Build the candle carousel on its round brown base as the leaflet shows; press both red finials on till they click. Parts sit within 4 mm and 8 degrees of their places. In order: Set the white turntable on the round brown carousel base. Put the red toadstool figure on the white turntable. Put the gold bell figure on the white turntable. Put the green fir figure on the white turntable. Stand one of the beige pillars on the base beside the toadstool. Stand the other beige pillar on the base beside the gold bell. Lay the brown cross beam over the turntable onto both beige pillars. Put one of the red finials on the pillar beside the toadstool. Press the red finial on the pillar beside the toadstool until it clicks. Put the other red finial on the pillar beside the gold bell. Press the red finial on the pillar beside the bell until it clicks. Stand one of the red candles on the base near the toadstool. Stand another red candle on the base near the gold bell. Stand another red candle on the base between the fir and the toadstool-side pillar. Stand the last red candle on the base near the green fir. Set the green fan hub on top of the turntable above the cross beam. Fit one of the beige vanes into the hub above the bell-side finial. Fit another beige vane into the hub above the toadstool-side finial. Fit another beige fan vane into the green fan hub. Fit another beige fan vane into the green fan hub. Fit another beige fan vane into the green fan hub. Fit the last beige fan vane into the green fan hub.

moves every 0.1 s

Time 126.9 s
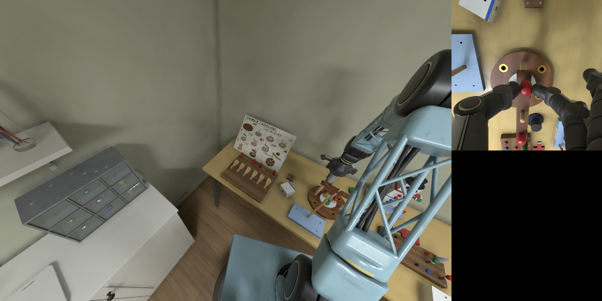C547 R652692369503600504567495575017t500478676i530595676m500518678r470594677e602533312

hold
R500500500500499500500
hold
hold
R499500499
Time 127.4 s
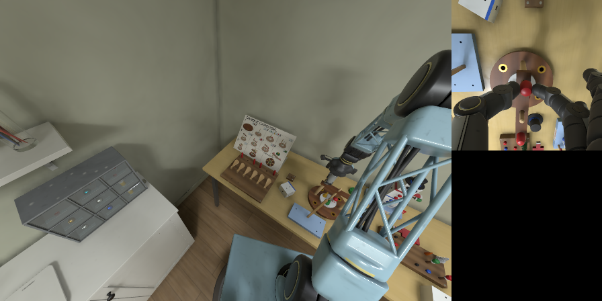C547 R652693369503600504566495575017t500478676i530595676m500518678r470594677e602533313

R499501498498500500500
R500502498
R500503500498500500500
R501504499
R500506500
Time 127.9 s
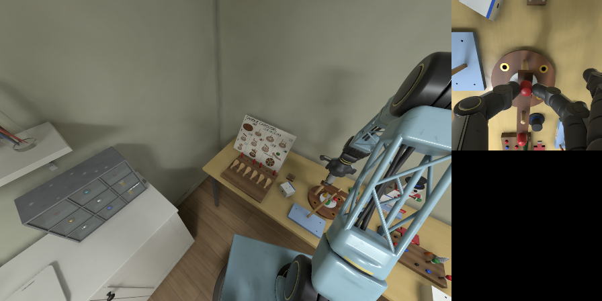C547 R652694368503600501566497575017t500478676i530595676m500518678r470594677e602534314

R500509499
R500509500
R500505500
R500501500
hold
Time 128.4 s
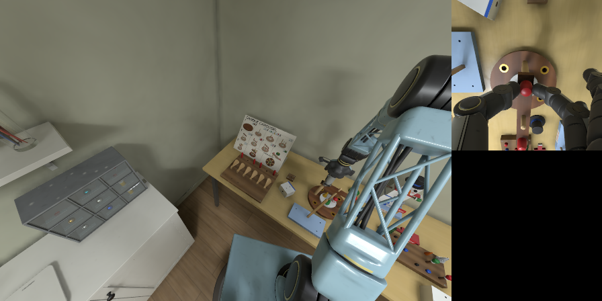C547 R652697368503600501566497575017t500478676i530595676m500518678r470594677e603536316

hold
Rt500506498m500491497
Rt500502499m500497499
Rt500499500m500501500
R500500500
Rt500499500
Rt500499500m500501500
Rt500497500m500503500
Rt500494500i500510495m500507500r500510495
Ri500517491m500505500r500517491
Rt500497500i500517490r500521487
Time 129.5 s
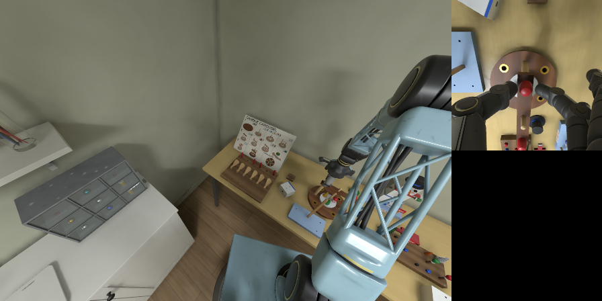C547 R652697368503600501566497575029t500472676i530603673m500525678r470602673e603536316

R500499500t500499500i500516489r500520486
R500494500500500501500t500501500i500512491r500513490
R500489500i500512491r500509492
R500485500r500505496
R500484500i500505496
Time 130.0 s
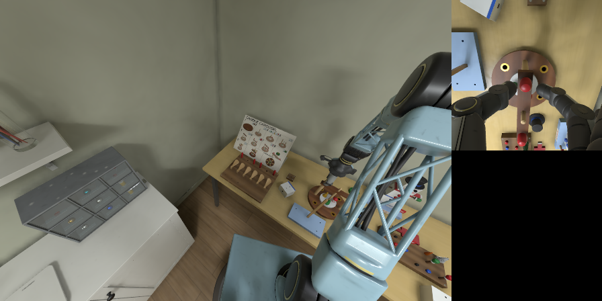C547 R652694368502600501566498575030t500472676i530621660m500526678r470622659e602534314

R500489500
hold
hold
hold
Rt500502500m500497500
